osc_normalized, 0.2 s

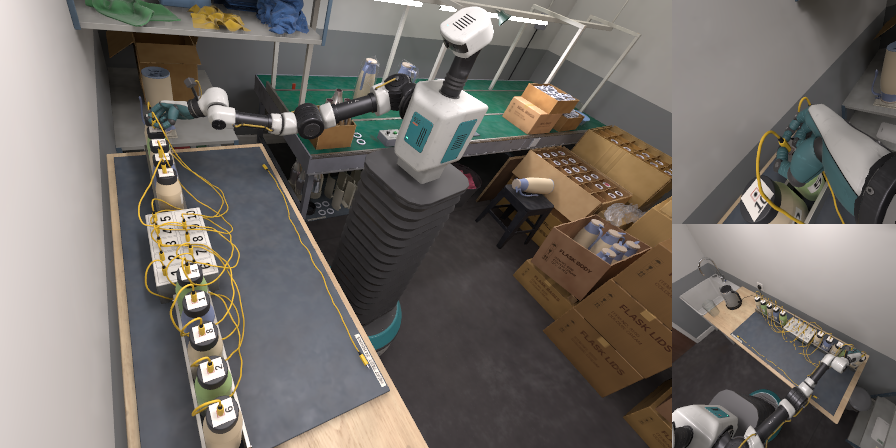R 756 -508 213, 81 20 -54, 24 -97 0, 1, tips 17 34 107, 19 57 109, 6 43 74, -10 40 66, -21 39 59. Base. Camera 975 581 870, -54 -49 -68, -79 58 21

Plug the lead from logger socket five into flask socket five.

[0.000, 0.000, 0.000, 0.000, 0.000, 0.000, 1.00, 0.018, 0.128, -0.075, 0.032, -0.110, -0.080, 0.000, -0.001, -0.020, 0.000, 0.000, -0.020, 0.005, -0.003, -0.019, 0.000, 0.000, 0.000]
